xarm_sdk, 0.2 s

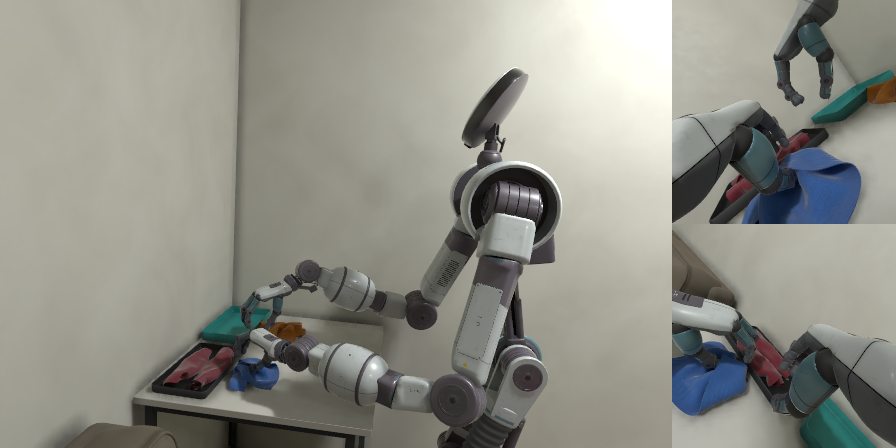R 746 -35 125, 26 17 -95, 80 52 32, 44, tips 21 26 153, 30 90 155, 6 91 155. L 734 85 56, 59 -26 -76, -70 31 -65, 42, tips 21 -27 153, 30 -89 155, 6 -89 155. Base. Camera 266 1400 704, 16 -98 -14, -98 -17 6
right.set_servo_cartesian([746.3, -35.0, 124.7, 161.6, -0.1, 123.1])
right.set_gripper_position(317)
right.move_thumb(21.2, 25.6, 153.1)
right.move_index(29.9, 90.1, 154.7)
right.move_middle(5.9, 90.7, 155.0)
left.set_servo_cartesian([734.4, 85.5, 56.0, -139.8, 0.1, -113.8])
left.set_gripper_position(297)
left.move_thumb(21.5, -26.9, 153.0)
left.move_index(30.2, -88.8, 154.6)
left.move_middle(6.0, -88.8, 154.8)
base.move(0.0, 0.0, 0.0)

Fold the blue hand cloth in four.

right.set_gripper_position(314)
right.move_thumb(21.3, 26.2, 153.1)
right.move_index(29.9, 89.4, 154.7)
right.move_middle(5.9, 90.7, 154.9)
left.set_servo_cartesian([737.5, 83.0, 64.0, -139.8, 0.1, -113.8])
left.move_thumb(21.5, -27.4, 153.0)
left.move_index(30.2, -88.1, 154.6)
left.move_middle(6.0, -88.3, 154.7)
base.move(0.0, -0.1, 0.0)
